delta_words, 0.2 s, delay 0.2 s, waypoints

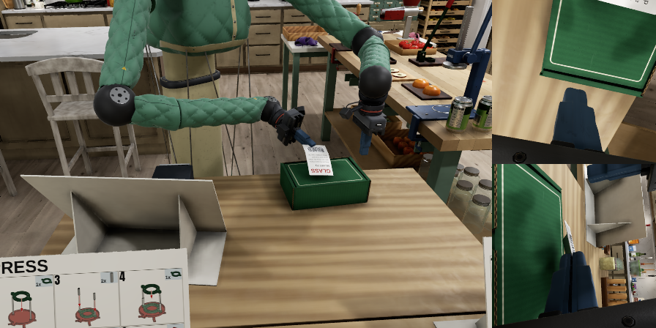R 194 519 1039, 61 30 -74, 19 -96 -23, 0. L 342 510 976, 0 100 1, -16 -1 99, 0. Base. Camera 1449, -1 49 87, 100 2 0

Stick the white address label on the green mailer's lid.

R down 4 tipaway 0 L left 10 tipaway 0 B500500500
